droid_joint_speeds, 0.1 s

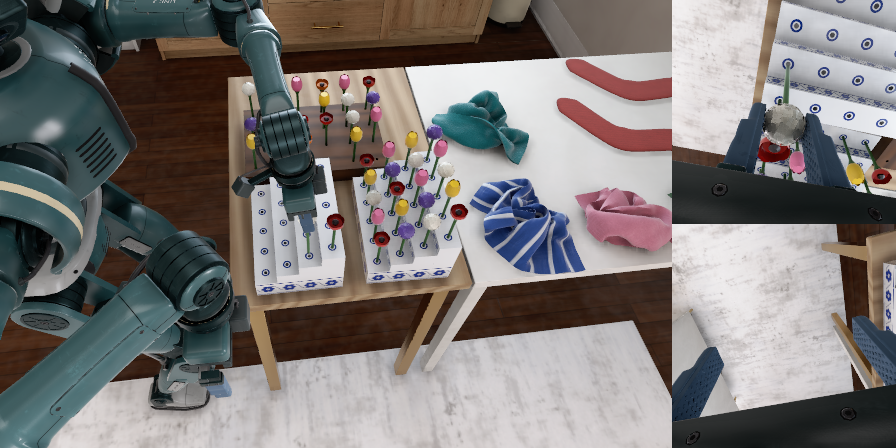R joints -7 98 26 125 -72 100 -141, 315 -363 318, 0 0 -100, 0 100 0, 110. L joints 95 -5 -90 77 -92 89 -97, 446 -115 243, 14 -1 -99, -1 100 -1, 31. Torso joints 401. Base. Camera 418 -599 945, 9 55 -83, 99 -11 3

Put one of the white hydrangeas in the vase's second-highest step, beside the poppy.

[0.00, -0.01, 0.00, 0.00, 0.00, 0.01, 0.00, 0.00, -0.04, 0.00, -0.03, 0.01, -0.03, -0.04, 0.01, 0.80, 0.000, 0.000, 0.000, 0.00]
